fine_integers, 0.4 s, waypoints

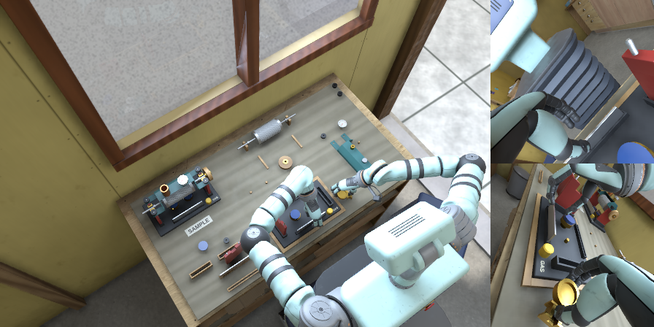R 376 -186 55, 0 0 -100, 62 78 0, 34, tips 13 17 104, 21 64 105, 6 63 105. L 354 -16 89, -4 -3 -100, 100 -3 -4, 28, tips 12 -19 105, 20 -59 105, 5 -59 105. Base. Camera 45 435 1609, 37 -22 -90, -55 -83 -3
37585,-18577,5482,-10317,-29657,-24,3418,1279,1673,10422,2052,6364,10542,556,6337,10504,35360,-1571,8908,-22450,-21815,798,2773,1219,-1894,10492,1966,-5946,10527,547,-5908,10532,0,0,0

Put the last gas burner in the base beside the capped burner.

39733,-10666,9171,-10316,-29658,-13,1946,1323,2926,10194,1892,5767,10473,546,5831,10362,33751,7110,15097,-21858,-22428,460,2803,1229,-1868,10494,1962,-5945,10529,543,-5998,10506,-10,-19,-6
